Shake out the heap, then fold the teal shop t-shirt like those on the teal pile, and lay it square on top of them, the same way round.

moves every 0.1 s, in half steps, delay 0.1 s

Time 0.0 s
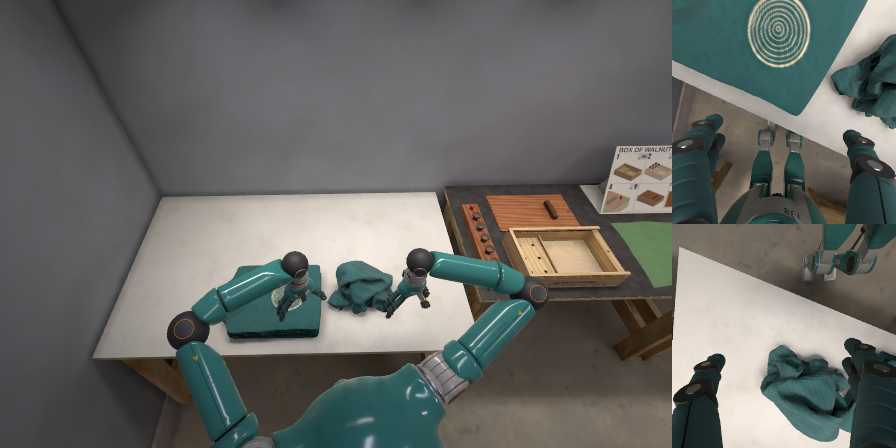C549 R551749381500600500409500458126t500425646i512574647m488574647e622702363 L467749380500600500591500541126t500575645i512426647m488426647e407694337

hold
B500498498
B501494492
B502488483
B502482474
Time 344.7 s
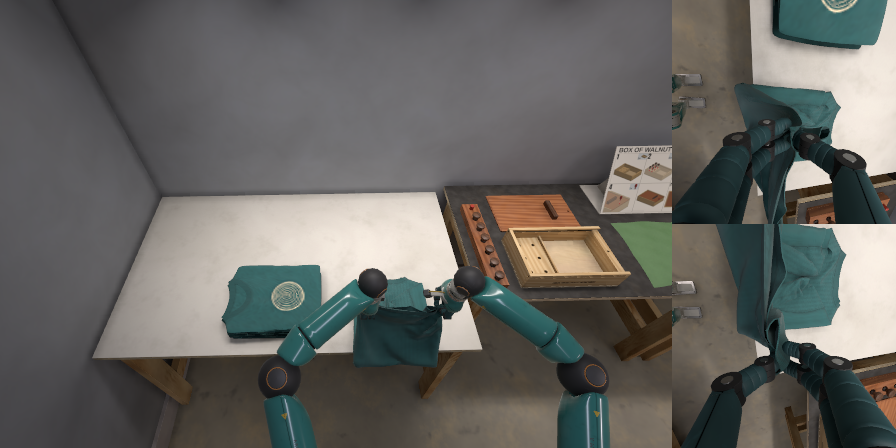C549 R576739375500598522499478597000t500493645i512506647m488504647e627696310 L517740374500598522500478598000t500513644i512500646m488500646e464697311

R500526548510500499500 L500526548510500499500
R499528547510500499500 L500528548510500499500
R499530547511502501500 L501530545510500499500
R499532544510500502500 L501532543510500499500
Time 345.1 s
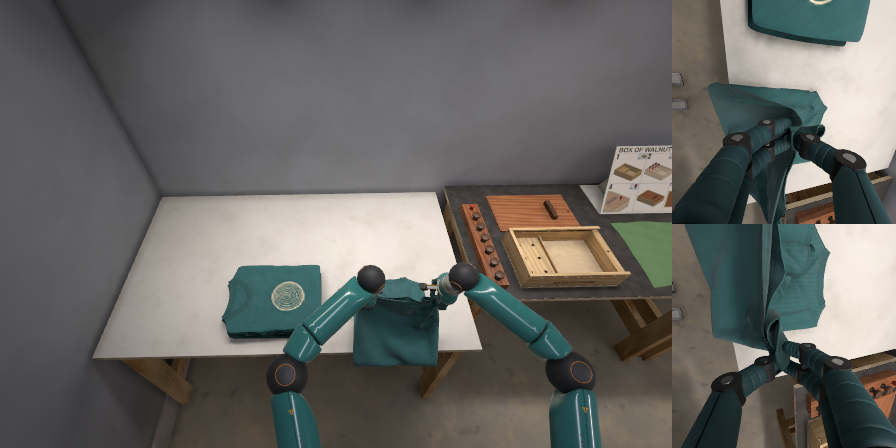C549 R576746385500596529500471596000t500493645i512506647m488504647e624700312 L517746385500596529500471596000t500513644i512500646m488500646e467701313

R501536540508500500500 L499536541510500499500
R499538538510500499500 L499538538511500501500
R498540537510500499500 L500542535510500502500
R498540534511500501500 L500542535508500500500
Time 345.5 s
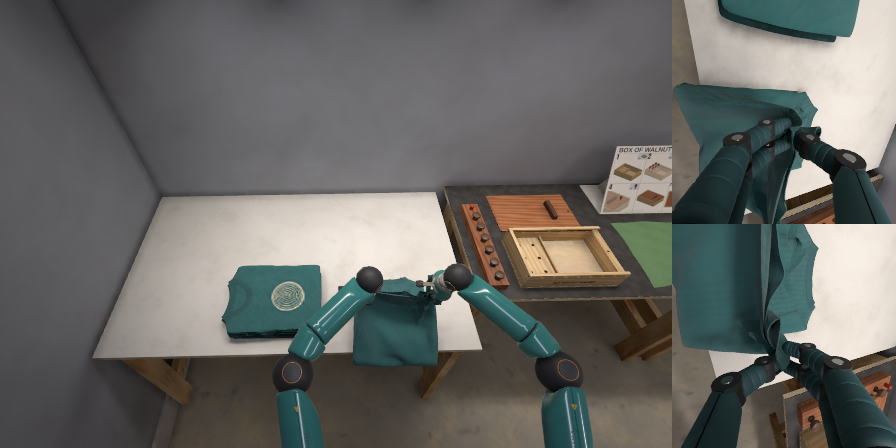C549 R576754394500594535499465594000t500493645i512506647m488504647e620705314 L517754393500594535500465594000t500513644i512500646m488500646e470706315

R500542533510500502500 L501542534510500499500
R501544534508500500500 L500544533510500499500
R500544533508500500500 L498544531510500499500
R500544533510500499500 L500546530508500500500
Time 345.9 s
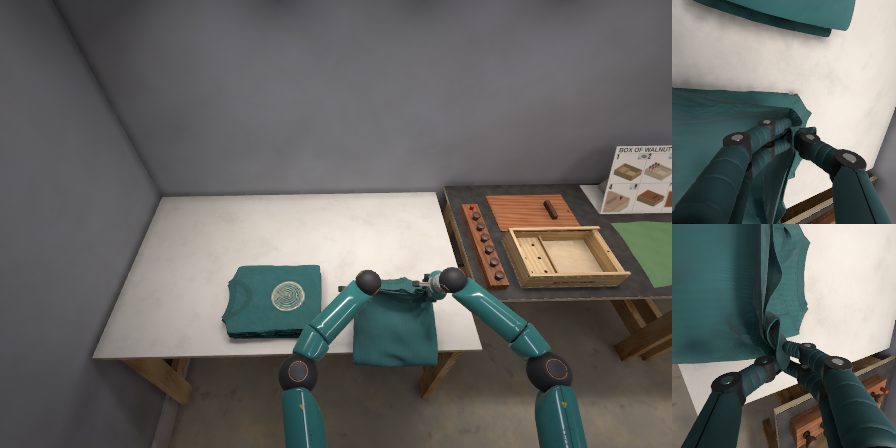C549 R576763401500591541499459591000t500493645i512506647m488504647e618710315 L517763400500591541500459591000t500513644i512500646m488500646e472711316

R501544531510500499500 L501544531508500500500
R500546530508500500500 L501544531508500500500
R500546530508502500500 L500546530508500500500
R499548528508500500500 L499548528508500500500
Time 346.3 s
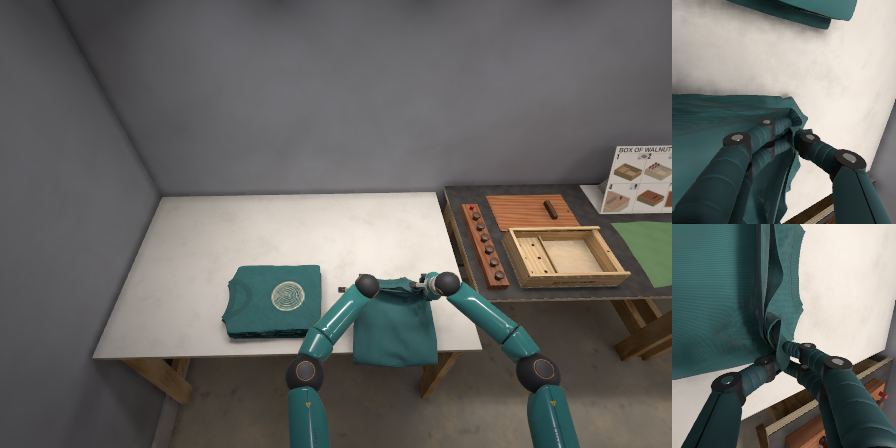C549 R576773407500588547500453588000t500493645i512506647m488504647e614717317 L517773407500589546500454589000t500513644i512500646m488500646e476718317

R499546528508500500500 L499546528510500499500
R500546527508500500500 L500546527510500499500
R500542524508500500500 L499542523508500500500
R502536520507500499500 L500536518506500500500
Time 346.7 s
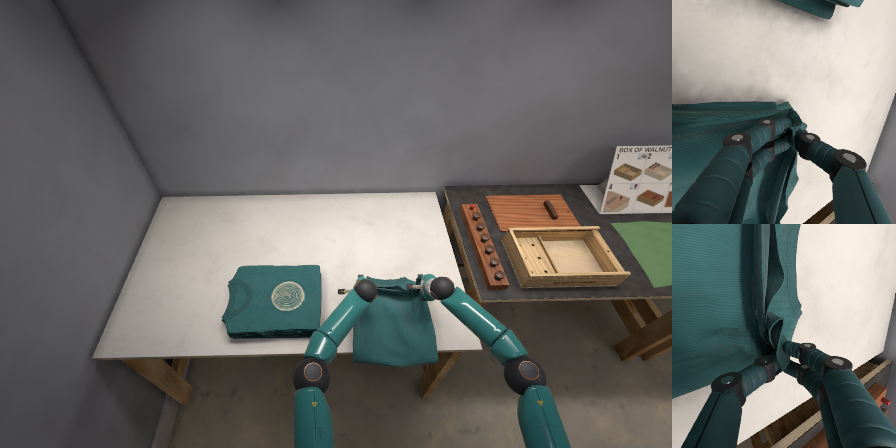C549 R576783413499586552500448586000t500493645i512506647m488504647e610723317 L517783413500586552500448586000t500513644i512500646m488501646e480724318

R499526514506500500500 L499526514506498500500
R500518508 L501520510
R500510506503500500500 L500510506503500500500
hold
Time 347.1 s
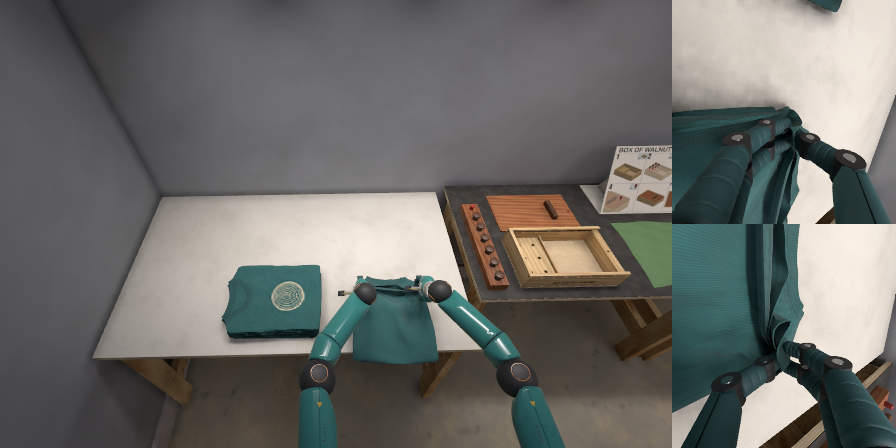C549 R576787415499584554500446584000t500493645i512506647m488504647e607727317 L517787415500584554500446584000t500513644i512500646m488501646e482727318

hold
L500500500
hold
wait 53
R501498501t500527482i500478487m500479487 L500500503t500474485i500520487m500519488
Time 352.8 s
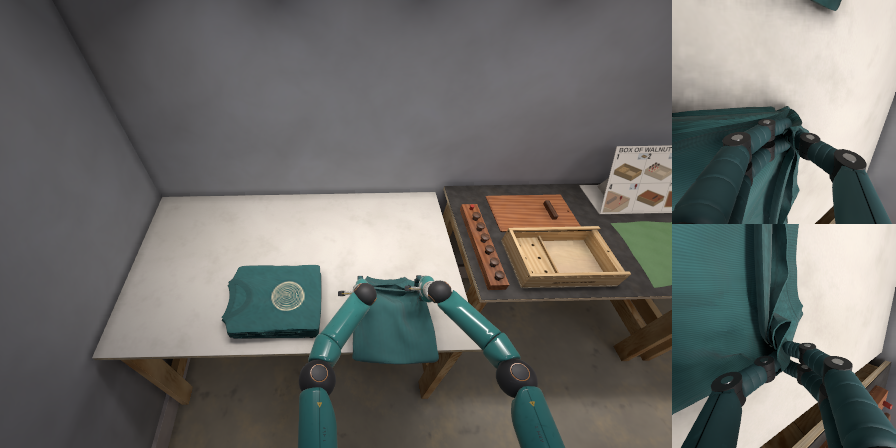C549 R575787415500584554499446584000t500493645i512506647m488504647e607727317 L517787415500584554500446584000t500513644i512500646m488501646e482727318

R501496504503500500500t500509493i500495495m500496495 L500498506501500499500t500490494i500501496m500500496
R500496506t500488499i500513499m500515499 L500496506503500500500t500508500i500481500m500481500
R500496506503500500500t500481501i500518500m500520500 L500496506503500500500t500514502i500477501m500477501
R498496504t500478502i500520501m500522501 L501496504503500500500t500516502i500476500m500475501
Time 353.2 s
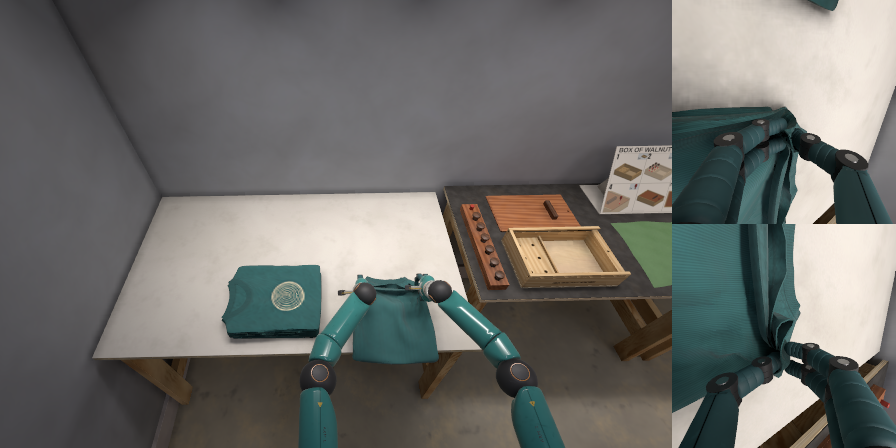C549 R576787416499583556500444583013t500485644i512515646m488514646e607726317 L517787416500583555500445583014t500518644i512487646m488487646e483727318

R498496504503500500500t500488501i500511501m500512501 L501496504503500500500t500510501i500486500m500486500
R500496506t500496500i500504500m500504500 L500496506503500500500t500503500i500495500m500495500
R500496506503500500500t500501500 L500496506
R498496504 L501496504503500500500t500496499i500503500m500503500
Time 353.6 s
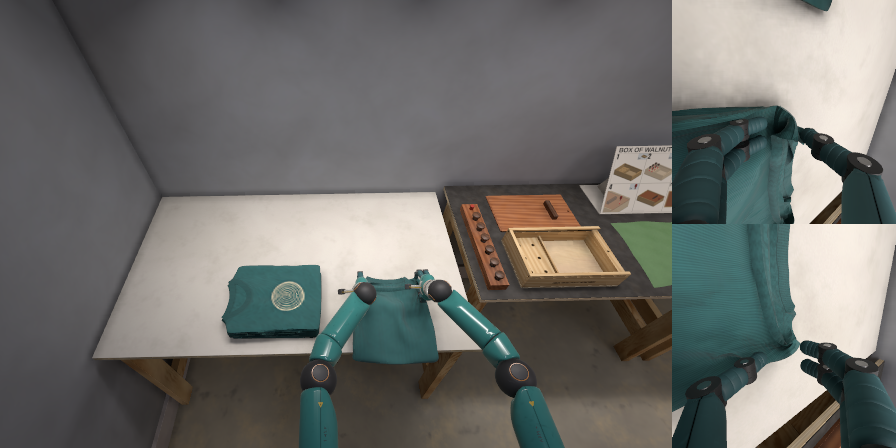C549 R575786418499582557500443582036t500473645i512525647m488526647e607726317 L517786417500582557500443582036t500527645i512474646m488474646e483727318

R501496504503500500500 L500496503t500489497i500508498m500508498
R501496504 L498496504503500500500t500484495i500512497m500512497
R501498504501500499500 L500496506t500489497i500508498m500508498
Lt500508503i500494502m500494502
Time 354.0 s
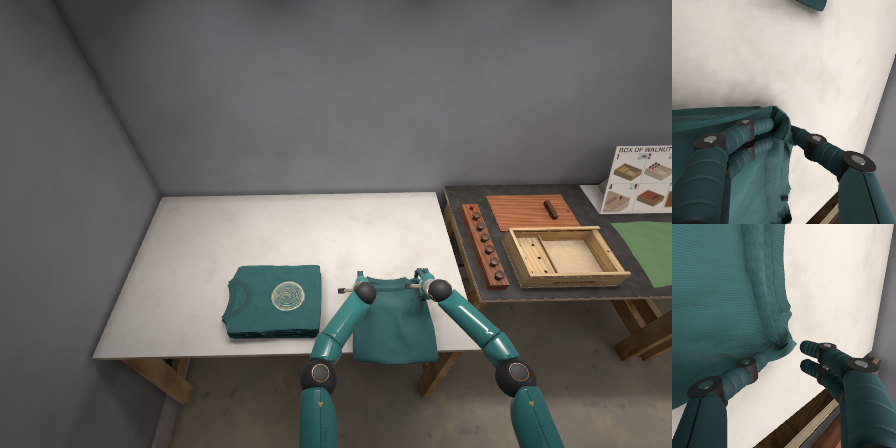C549 R576785418499581558500442581035t500474646i512525647m488526647e606726317 L517785418500581558500442581013t500513641i512484644m488484644e483727318

hold
Lt500511503
hold
Li500499500m500499500
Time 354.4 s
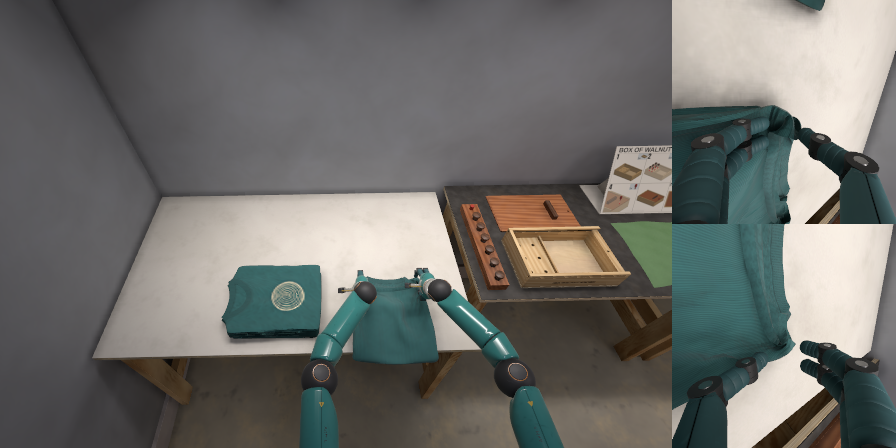C549 R576785419500581558499442581035t500474646i512525647m488526647e606726317 L517785418500581558500442581034t500526645i512475647m488475647e483727318

hold
hold
hold
hold
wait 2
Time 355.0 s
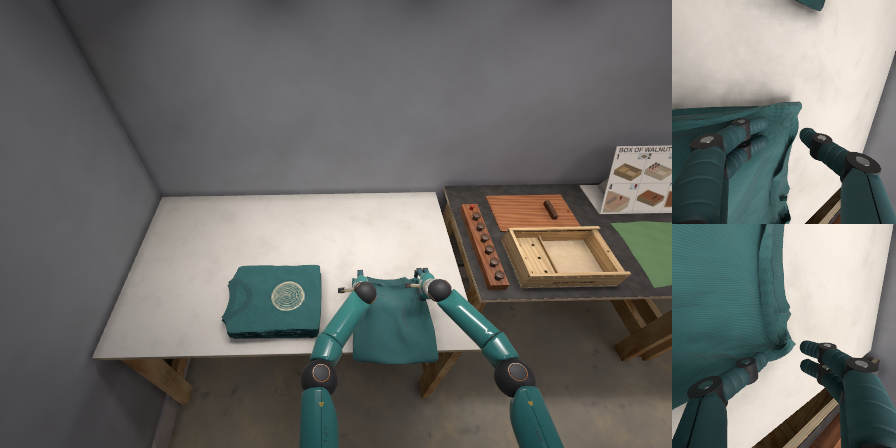C549 R576785419500581558499442581035t500474646i512525647m488526647e606726317 L517785418500581558500442581034t500526645i512475647m488475647e483727318

R500496508506500500500 L501496507506500500500
R499490517511500501500 L501492516510500499500
R499486523514500501500 L499486523514500501500
R499480525517500501500 L500482527517500501500
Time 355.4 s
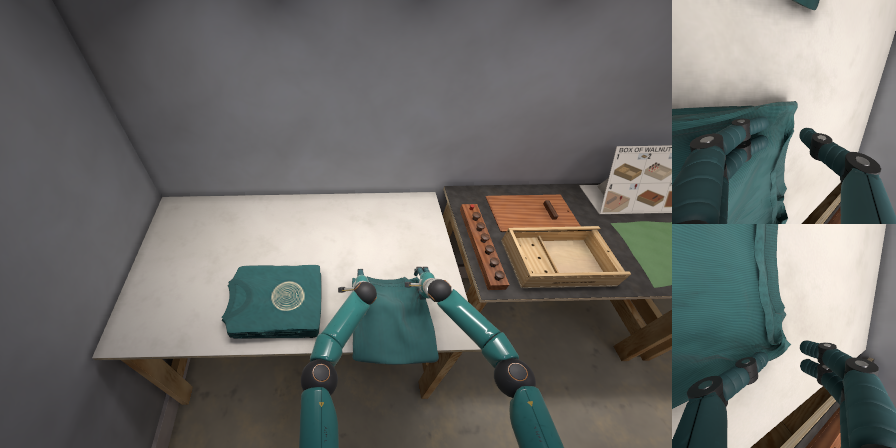C549 R576784421499578563499437578035t500474646i512525647m488526647e606726317 L517784420500578562500438578034t500526645i512475647m488475647e484727318

R500472527520500501500 L500474527520500501500
R502466523518500500500 L499468523518500500500
R501462510511500501500 L499460511513500499500
R500458497 L499456499
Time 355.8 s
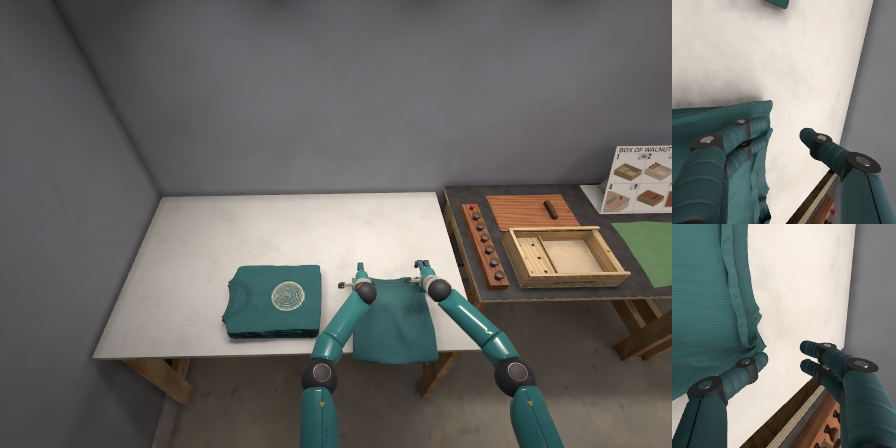C549 R575777426499569572499428569035t500474646i512525647m488526647e607724317 L517778426500569572500428569034t500526645i512475647m488475647e482725318

R501456486499500499500 L501456486499500499500
R500462479496500498500 L500460479494500500500
R500470470494500500500 L500470470e470468497
R501476462494500500500 L502476463496500501500e466464493
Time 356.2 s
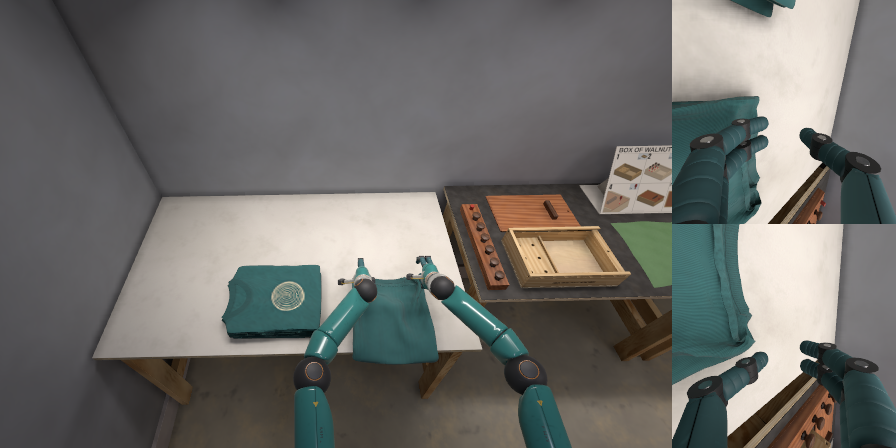C549 R575769423500570571499429570035t500474646i512525647m488526647e613718317 L517769423500570571500429570034t500526645i512475647m488475647e477719317

R501484456494500500500 L499484457494500500500e464470492
R501488456494500500500 L501486456494500500500e461482490
R501492456494500500500e536476492 L498494456494500500500e465486491
R499494457496500501500e532474490 L499494457496500501500
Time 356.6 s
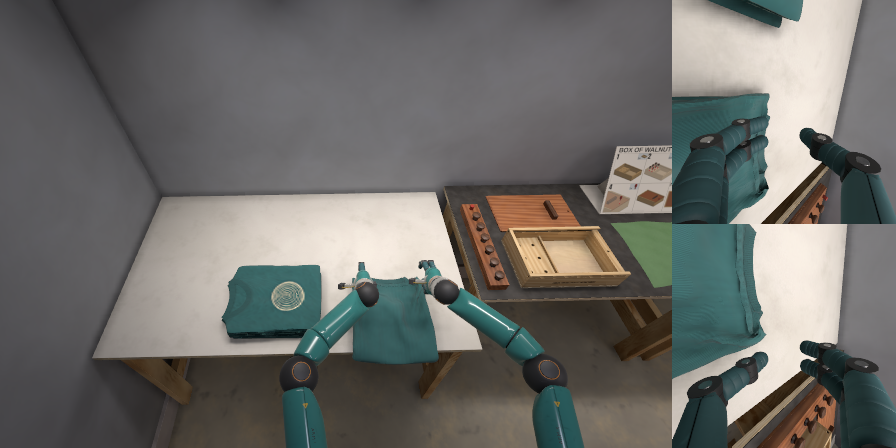C549 R576765414500572569499431572035t500474646i512525647m488526647e622713315 L517765414500572569500431572034t500526645i512475647m488475647e469714316

R499496460496500501500e527482491 L499494460496500501500
R500498467 L502498466
R501502475497500500500 L500500476497500500500
R501500483 L499498484
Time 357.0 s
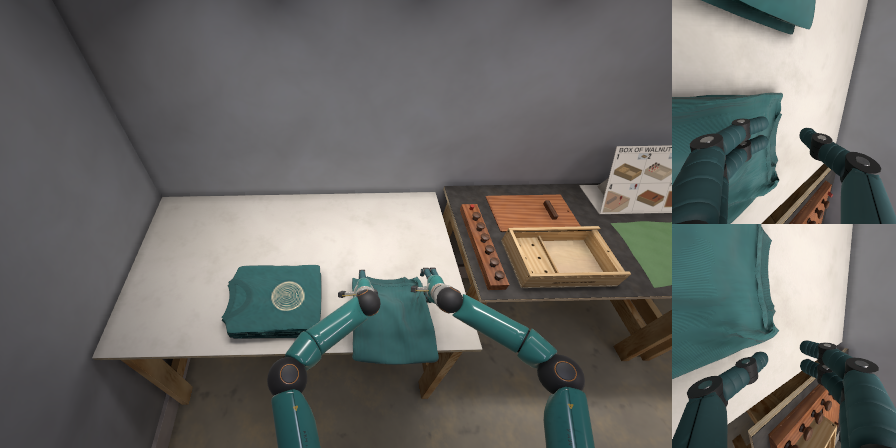C549 R576764406500574568500432574035t500474646i512525647m488526647e627710313 L517765405499574567500433574034t500526645i512475647m488475647e464711314

R500500492 L500500492
hold
R500500500
L500500500
R500500497t500496500i500504500m500504500 L500500497t500504500i500496500m500496500
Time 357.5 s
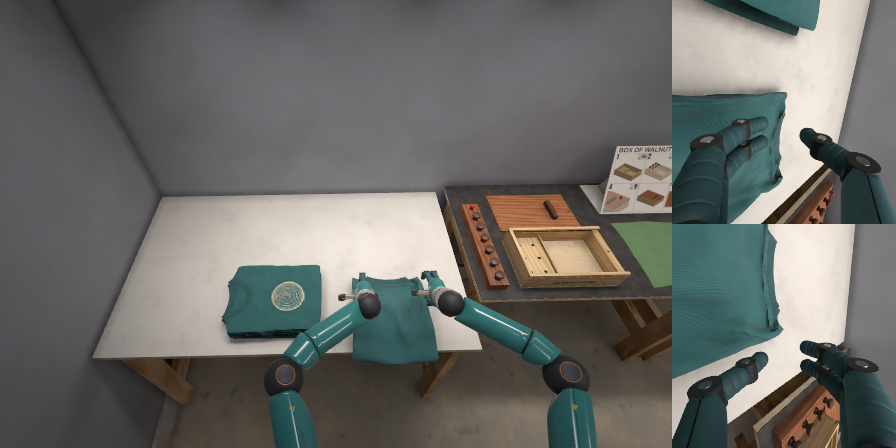C549 R576764404500574567500433574035t500474646i512525647m488526647e628710313 L517764404499574567500433574034t500526645i512475647m488475647e463711314

R499502487t500487500i500513500m500512500 L501500486t500513500i500487500m500487500
R500504473t500479500i500520500m500520500 L500502473501500499500t500521500i500480500m500480500
R499506455503500500500t500479500i500521500m500521500 L501504456t500521500i500479500m500479500
R499508442i500514500 L502508442503500500500
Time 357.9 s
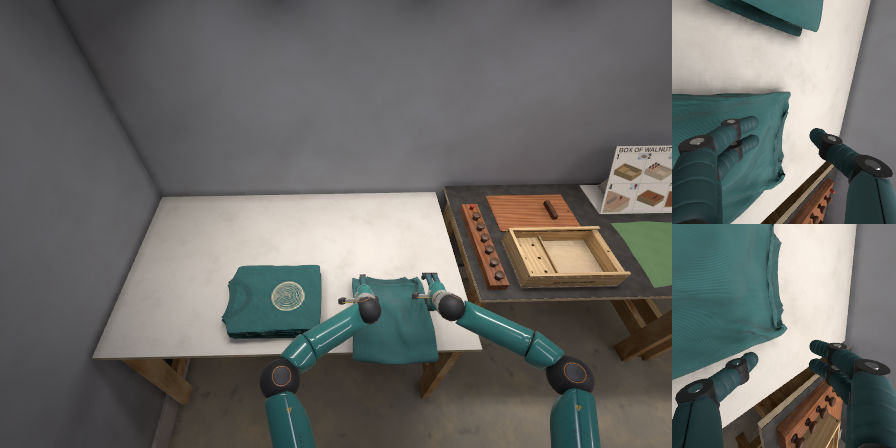C549 R575765399499573568500432573070t500455646i512543647m488543647e632709312 L517765398500574568500432574070t500544646i512458647m488458647e459710312

R501510435503500500500 L502510434504500502500
R501514432503500500500 L502512431503500500500
R501516429503500500500m500501500 L502514431503500500500
R499518428503500500500 L501516429504500499500e474498486
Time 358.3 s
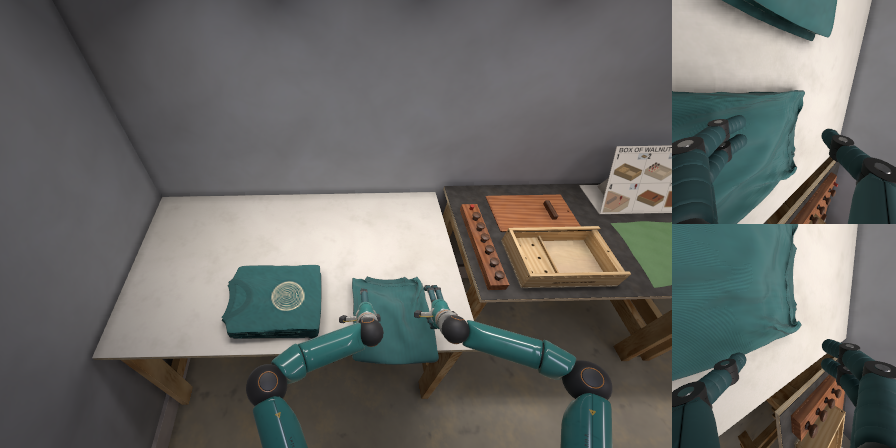C549 R575767384499571570500430571084t500449646i512549647m488550647e640708308 L518767384500571570500430571083t500551645i512450647m488451647e452710309

R499518431504500499500 L499518431504500499500e478498488
R501520432 L501520432504500502500
R501526432501500499500 L501526432
R502526434504502499500 L499524433503500500500
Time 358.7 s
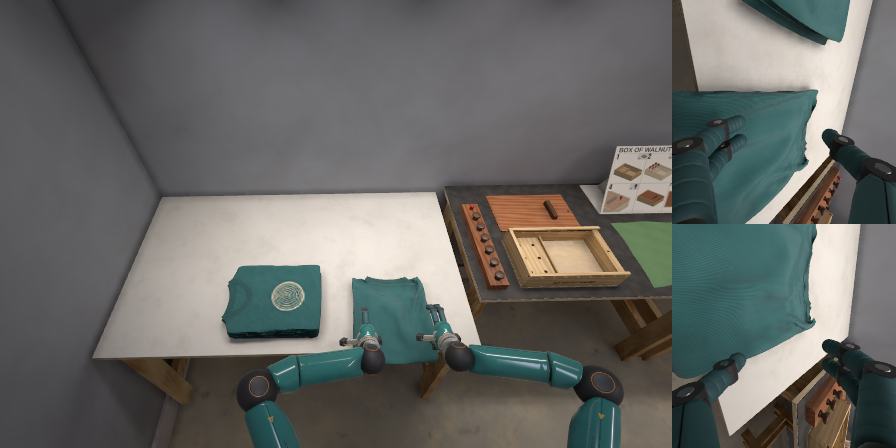C549 R575771369499569572499428569084t500449646i512550647m488550647e644709306 L518771369500569572500428569084t500551645i512450647m488450647e448711307

R501532435504502499500 L499530436504500499500
R500538438503500500500 L500536438506500500500e494520500
R501544445503500500500 L501544445e504524504
R502552452504500499500 L501550450504500502500e505534506
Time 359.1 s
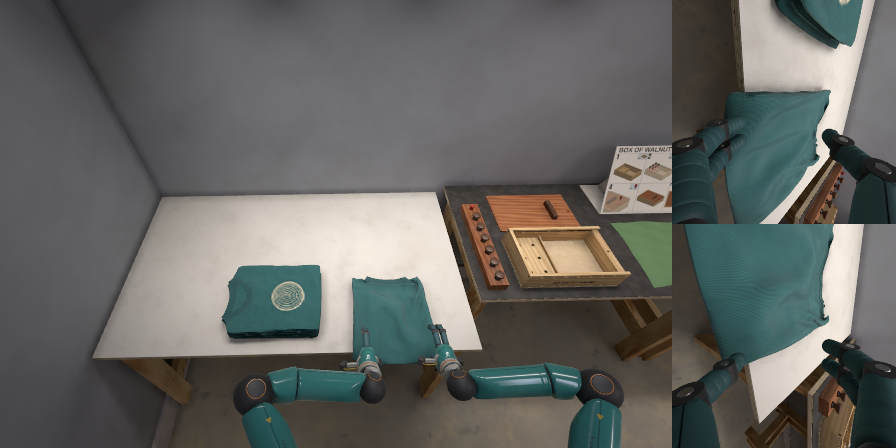C549 R575778356500567575500425567084t500449646i512550647m488550647e646714306 L518778355500567575500425567084t500551645i512450647m488450647e446716306

R500562465504500499500 L499560463506500500500e508544506
R498564477506500500500 L500564476
R500562492 L500562492
R501552504 L500550506
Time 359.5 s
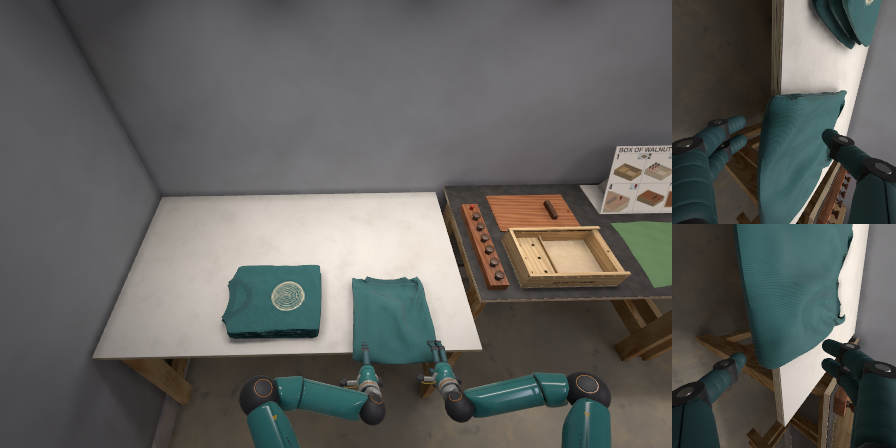C549 R575791350500564577500423564084t500449646i512550647m488550647e644724307 L517791350500565576500424565084t500551645i512450647m488450647e448725307

R499538511 L499538511
R501526513 L499526511
R500512508 L501514507
hold
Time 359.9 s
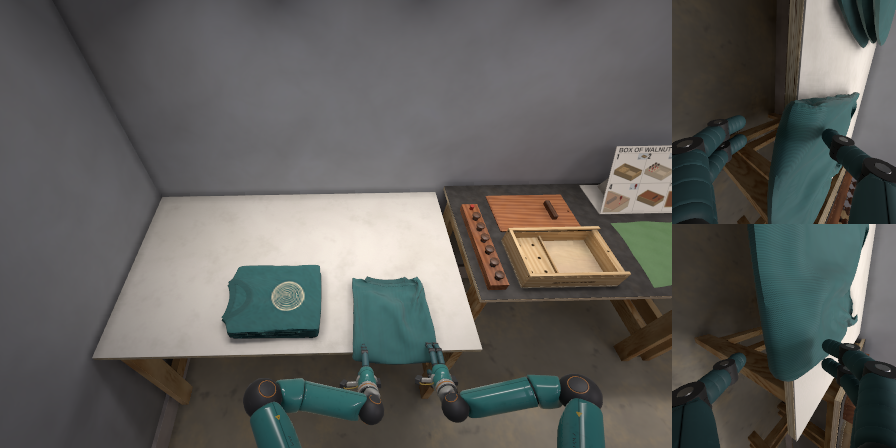C549 R575797352500564577500423564084t500449646i512550647m488550647e643728308 L518797352500565576500424565084t500551645i512450647m488450647e449730308

R500500500
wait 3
L499498501
hold
hold
L501500501
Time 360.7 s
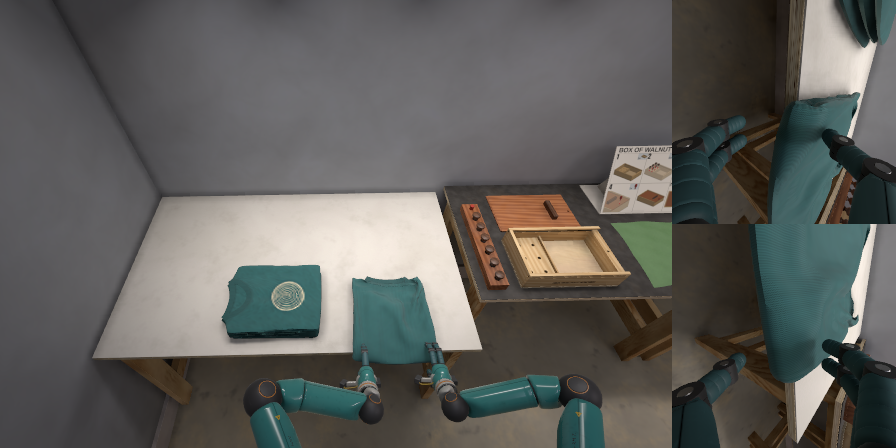C549 R575797352500564577500423564084t500449646i512550647m488550647e643728308 L517797352500565576500424565084t500551645i512450647m488450647e448729308

hold
hold
R500502506 L500502503
R499504511e494494503 L500504508e506496503
R498506518 L499504517
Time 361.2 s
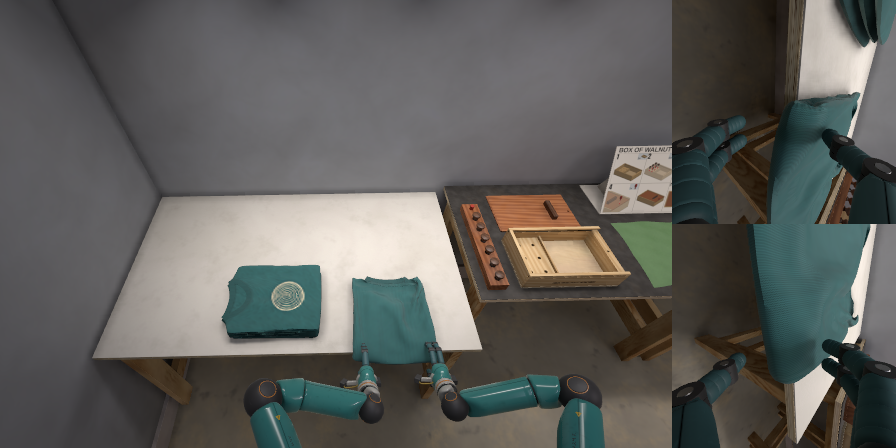C549 R575798353500564577500423564084t500449646i512550647m488550647e643728308 L517798353500565576500424565084t500551645i512450647m488450647e449729308

R497506524 L500502524
R499504528 L500504527
R500500530 L500502527
R500498530 L500498527
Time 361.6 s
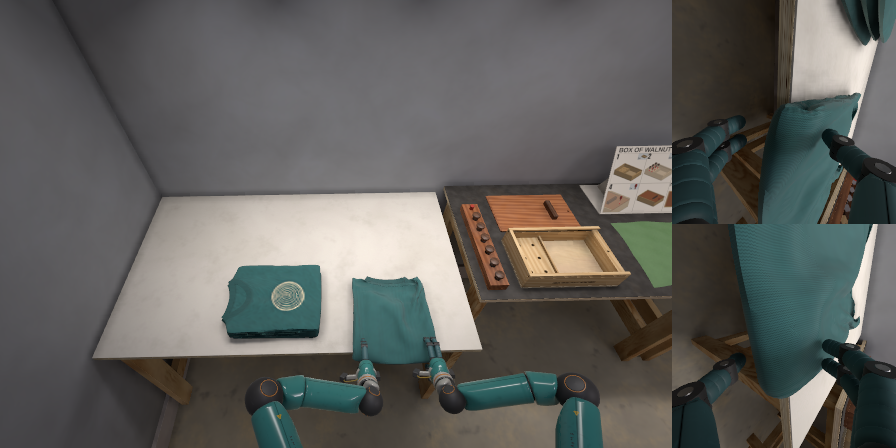C549 R575799359500564577500423564084t500449646i512550647m488550647e642727309 L517798358500565576500424565084t500551645i512450647m488450647e450729308

R499498528 L499496525
R499498523 L499498520
R499498514 L501498513
hold
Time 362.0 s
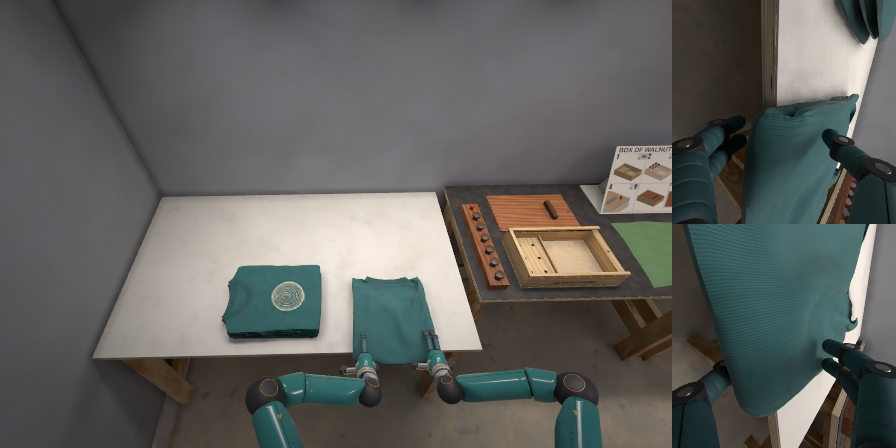C549 R575798364500564577500423564084t500449646i512550647m488550647e641727309 L517798363500565576500424565084t500551645i512450647m488450647e450728308

hold
L499500501
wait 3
R501500499t500506500i500496500m500495500 L500500497t500493500i500505500m500505500
R500498497 L500498494
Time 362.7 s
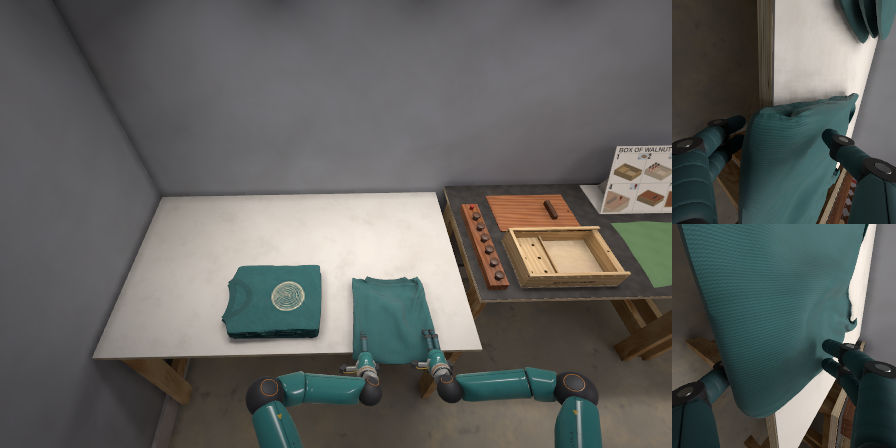C549 R575798364500564577500423564084t500449646i512550647m488550647e641727309 L517798363500565576500424565083t500551645i512450647m488450647e450728308

R500496497i500495500 L500496494t500495500m500505500
R500494497i500495500m500495500 L499496496i500505500m500505500
R500494494i500495500m500495500 L500494497i500505500m500505500e501492501
R500494494t500501500i500495500m500495500 L502494496t500499500i500505500m500505500e501492501
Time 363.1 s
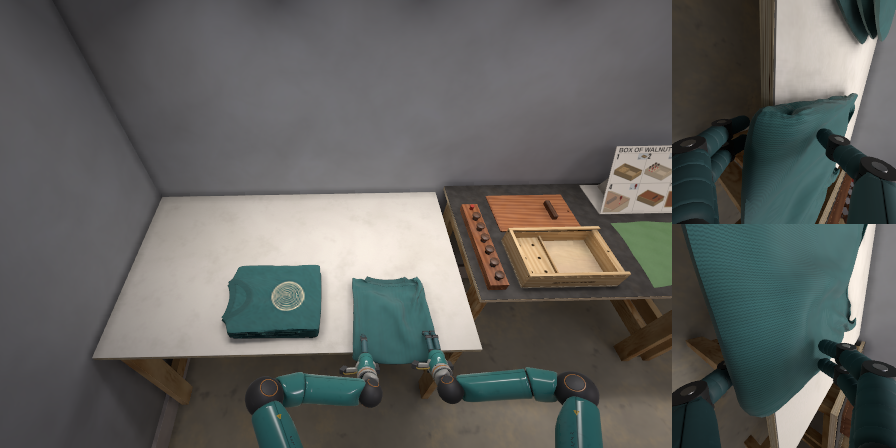C549 R575798363500564577500423564073t500454646i512544647m488544647e641726309 L517797362500565576500424565072t500545645i512456647m488457647e450728308

R500494497t500502500i500495500m500495500 L502494496t500496500i500505500m500505500e501494501
R500492497t500504500i500495500m500495500 L499492496t500495500i500505500m500505500e500496500
R500492494t500504500i500495500m500495500 L499492496t500495500i500505500m500505500e500496500
R499490496t500505500i500495500m500495500 L500492494t500495500i500505500m500505500e500494500
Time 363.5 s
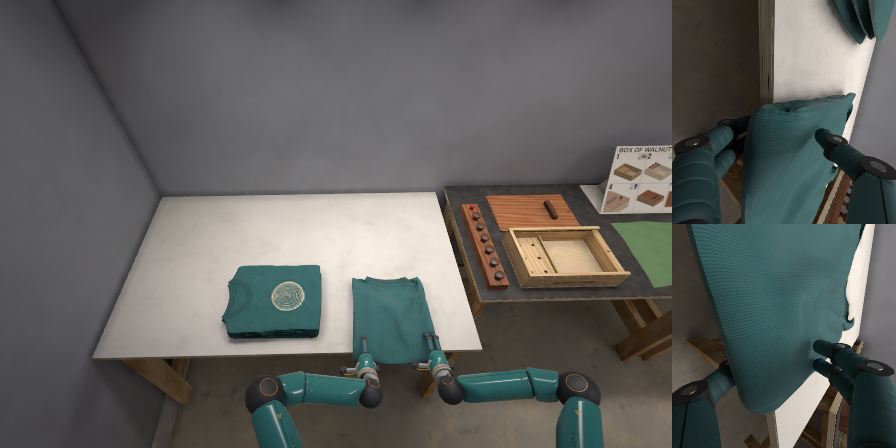C549 R575796362500564577500423564064t500457646i512538647m488538647e642725309 L517795361500565576500424565062t500541645i512462647m488462647e449726308

R499492496t500505500i500495500m500495500 L502492496t500495500i500505500m500505500
R500492497t500505500i500495500m500495500 L500492497t500495500i500505500m500505500
R500492497t500505500i500495500m500495500 L500492497t500495500i500505500m500505500
R500494497t500505500i500495500m500495500 L499494496t500495500i500505500m500505500
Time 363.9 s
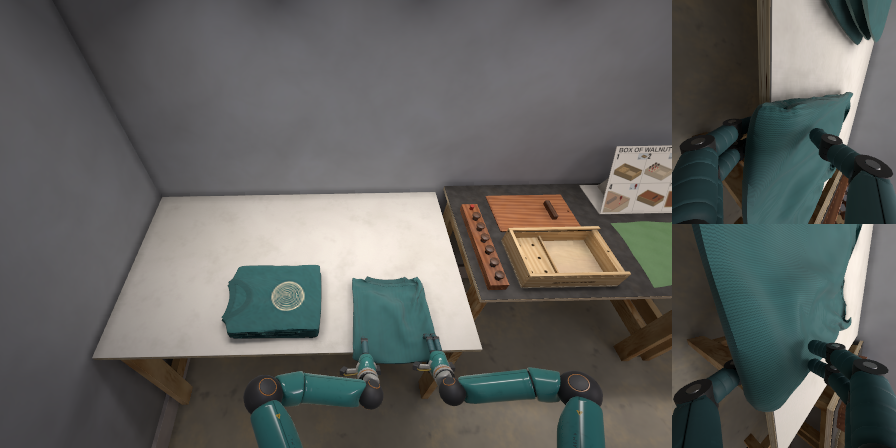C549 R575794362500564577500423564053t500462646i512533647m488533647e642724309 L518794360500565576500424565051t500536646i512467647m488468647e449725308

R500494494t500505500i500495500m500495500 L499494496t500495500i500505500m500505500
Rt500505500i500494500m500495500 L500494497t500495500i500506500m500505500
R499496496t500505500i500494500m500494500 L502496496t500495500i500506500m500505500
R499498496t500505500i500494500m500494500 Lt500495500i500506500m500505500
